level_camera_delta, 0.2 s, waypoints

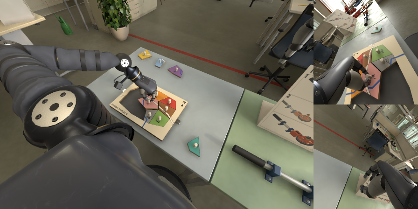R 389 225 332, 0 100 0, 71 0 70, 12, tips 15 28 124, 16 66 126, 6 43 74, -10 40 66, -21 39 60. L -40 509 386, 0 100 0, -97 0 25, 2, tips 15 -34 124, 16 -58 126, 7 -45 67, -10 -41 59, -21 -40 53. Base. Head 45 55. Camera 556, 0 82 57, 100 0 0

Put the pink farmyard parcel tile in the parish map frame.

R500500500500500500501t500500501i500500500m500500500r500500500l500500500 L500506500500500500498t501494498i501506498m500500500r500500500l501500500
